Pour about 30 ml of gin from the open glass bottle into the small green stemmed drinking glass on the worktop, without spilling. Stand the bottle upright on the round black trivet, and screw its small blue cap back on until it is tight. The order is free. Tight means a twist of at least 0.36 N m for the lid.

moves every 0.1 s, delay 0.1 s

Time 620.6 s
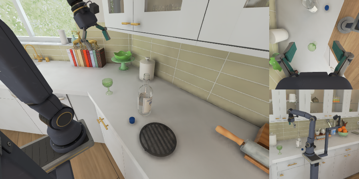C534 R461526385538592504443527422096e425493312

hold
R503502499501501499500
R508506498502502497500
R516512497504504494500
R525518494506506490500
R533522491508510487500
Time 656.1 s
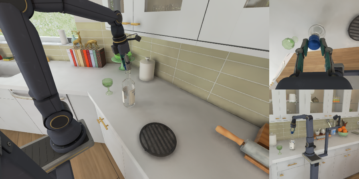C534 R490555394514597518550509414033e436492325

R502502502490500507500
R502502502491500507500
R501502502492500507500
R500503501493500506500
R500504500496500504500
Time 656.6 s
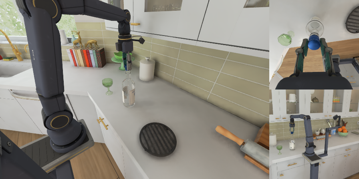C534 R491556395502600503549501413033e444494333

R500504500
R499505499
R499505499500500500500
R500505500
R500505500
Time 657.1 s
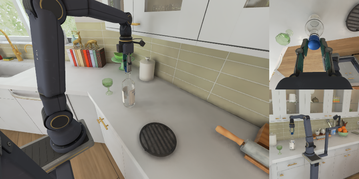C534 R490559395500600500549500413033e446495334

R499505500
R499504500
R499505500
R500500500
hold
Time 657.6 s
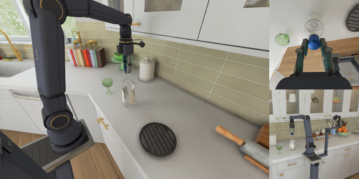C534 R490560394500600500549500413033e446495335

hold
hold
hold
hold
R499501501500524500500
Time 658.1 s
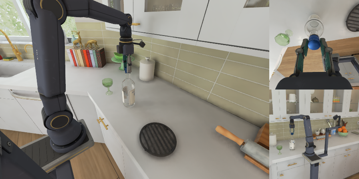C534 R490560394500600500549500413033e446495335

R499502501500548500500
R500503501500556500500
R500503502500557500500
R500504502500557500500
R500504501500557500500
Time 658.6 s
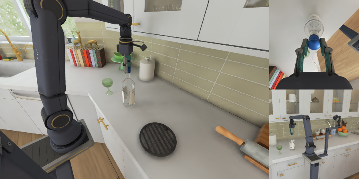C534 R490560395501600500452500412033e446495336

R500504501500557501500
R500504501500557501500
R500504501500556500500
R500504501500557500500
R501504500501557501500
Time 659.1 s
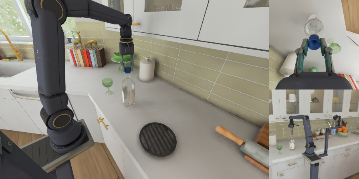C534 R491560395501600500400501502033e445495337

R501505500501557501500
R500505500500557501500
R500506500500557501500
R500507500501557500500
R500508500501557500500
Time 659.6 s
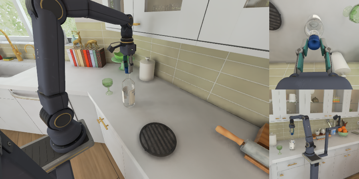C534 R492560395500600500456500590033e444495338

R499510500501556501500
R499511500501556501500
R499512500500557501500
R499513500500557501500
R498514500501557500500
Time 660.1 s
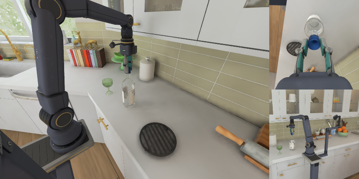C534 R492560394500600500559500581033e443495338

R498515500500557500500
R499515500500558501500
R499515498500558501500
R499513499499558501500
R499511499499554501500
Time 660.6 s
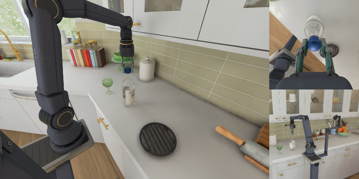C534 R491562394501600501600499497034e442495338

R499509499499533500500
R499509499499512501500
hold
hold
R499510500
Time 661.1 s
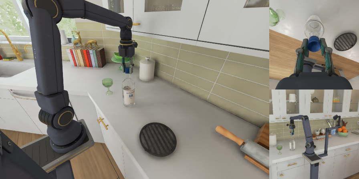C534 R491562394501600501591500458032e442495338

R500512500
R500513500
R499515500
R499515500499505500500
R499515500499509501500
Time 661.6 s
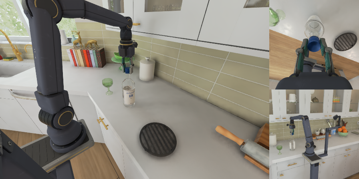C534 R491562394501600501590500457032e442495338

R500515500499511501500
R500515500499511501500
R500515499499507501500
hold
R500515498498502501500
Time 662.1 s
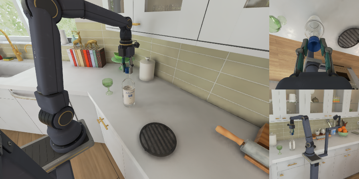C534 R491562395501600502584500445032e441495338

hold
R500500500500500500500
hold
hold
hold
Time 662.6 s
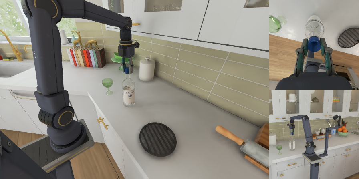C534 R491562395501600501584500445032e441495338

R501500500500500500525
hold
hold
R500500500
hold
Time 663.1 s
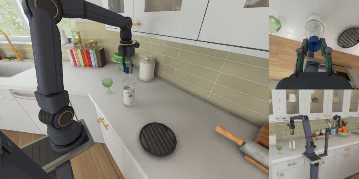C534 R491562395501600501584500445034e441495338

hold
hold
hold
hold
hold
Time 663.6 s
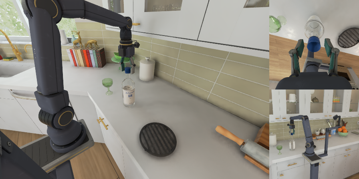C534 R491562395501600501584500445057e441495338

hold
hold
R500500500500499500500
R500500501499489501500
R500499501499475500500
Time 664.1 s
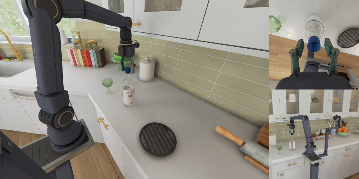C534 R491562395500600501587500451057e442495339

R500500501504479498500
R500501501510491496500
R500501501517498494500
R500500502521500493500
R500500502523501493500
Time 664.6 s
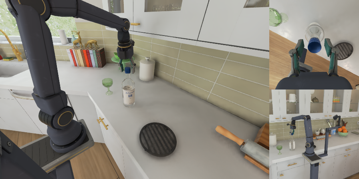C534 R491563396508597524595500469057e437493328

R501501501524500493500
R501501500521500493500
R500500500516500494500
R500499500509500497500
hold
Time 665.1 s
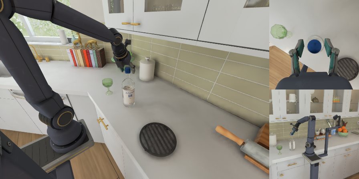C534 R491563396518582554595500469057e432492315

hold
R500500500500500500460
R500501500500500500460
R500500500500500500460
R500500500
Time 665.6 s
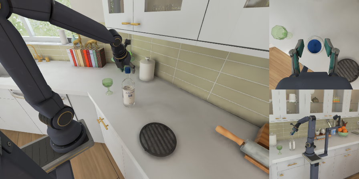C534 R491563396518582555595500469057e431492314

hold
hold
hold
hold
hold
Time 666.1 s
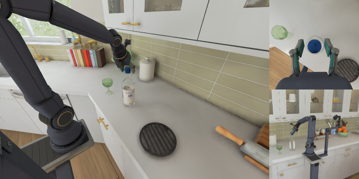C534 R491563396518582555595500469054e431492314

R500500500500500500460
R500500500500500500460
R500500500500500500465
hold
hold
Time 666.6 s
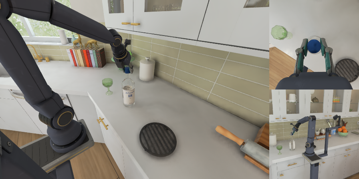C534 R491563396518582555595500469033e431492314

hold
hold
hold
hold
hold
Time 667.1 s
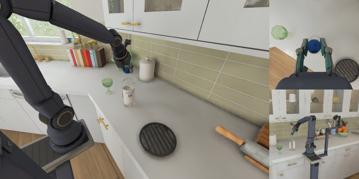C534 R491563396518582555595500469033e431492314

hold
hold
hold
hold
hold
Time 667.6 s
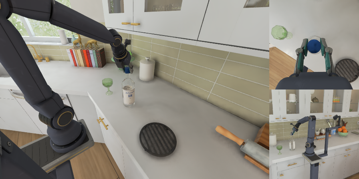C534 R491563396518582555595500469032e431492314

hold
R500498500
R501495499
R503490496500501500500
R505484492500502500500
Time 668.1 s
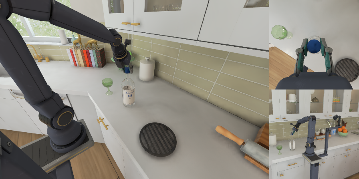C534 R491562395518582554595500469032e431492314

R508484485500504499500
R513483477501507499500
R518487469501510500500
R521493463500512500500
R523497460499513500500
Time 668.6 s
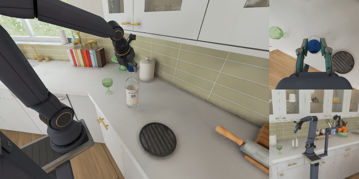C534 R499556381526582552589500455032e427493307

R524497459499514500500
R523498459500514500500
R523498458500514499500e496501494
R524497459500514499500e498501496
R524497459499514500500
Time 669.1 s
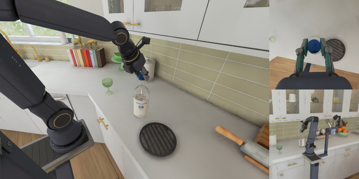C534 R513556358538582543574500433032e424494305

R523497459499514500500
R523498459500514500500
R522498461500513499500
R520499464500511499500
R516501471499508500500
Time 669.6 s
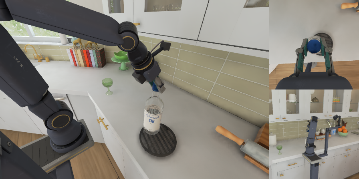C534 R525556337548582532556500417032e426493308

R512502479499505500500
R507503487500503500500
R504503494
R501503498
hold
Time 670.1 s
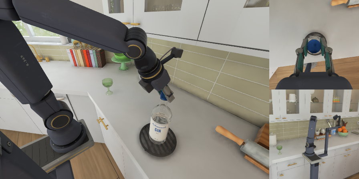C534 R529558330549582529551500414032e429492311

R499499500
hold
hold
R499498500
hold
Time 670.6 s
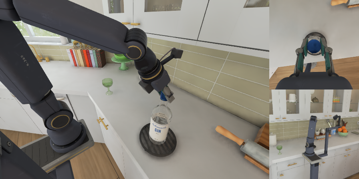C534 R529558330549582529551500414032e429492311

hold
hold
R501500500500500500540
R501500500500500500540
R500500500500500500540
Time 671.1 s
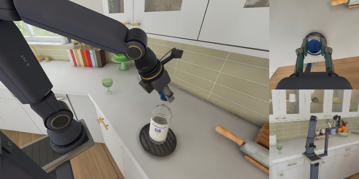C534 R529558330549582529551500414032e429492311

R499500500500500500540
R499500500500500500540
R500501500500500500537
hold
hold
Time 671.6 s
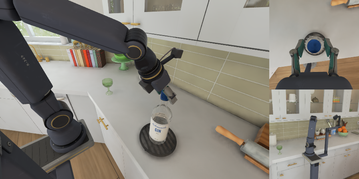C534 R529558330549582529551500414064e429492311

hold
hold
hold
hold
hold
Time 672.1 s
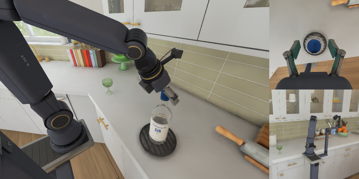C534 R529558330549582529551500414076e429492311

hold
R499499499
R498498498
R496495498
R492490496
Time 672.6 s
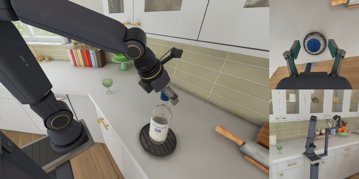C534 R528557330549582529551500414076e428493310

R489485494
R484483492
R478483491
R473486489
R469489488
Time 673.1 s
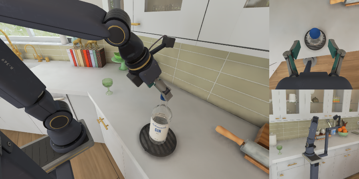C534 R518549325550582529551500414076e415495303

R466491488
R466492488e466515486
R469493490e471515488
R475495491
R482497494
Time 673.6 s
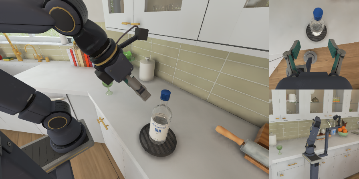C534 R502544319550582529551500414076e400502297

R489498497
R495499499
hold
hold
hold
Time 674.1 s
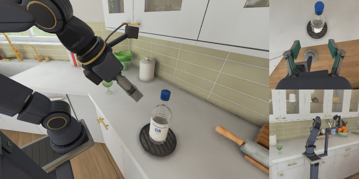C534 R498543318549582529551500414076e395504296

hold
hold
hold
hold
hold
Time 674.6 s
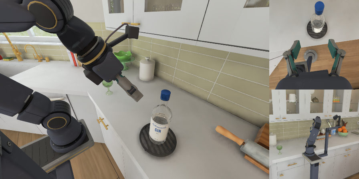C534 R498543318549582529551500414076e396504296

hold
hold
hold
hold
hold
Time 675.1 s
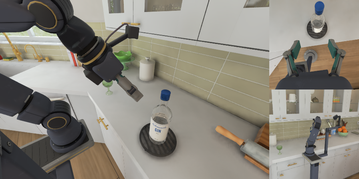C534 R498543318549582529551500414076e396504296

hold
hold
hold
hold
hold
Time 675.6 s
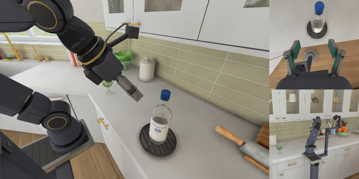C534 R498543318549582529551500414076e396504296

done
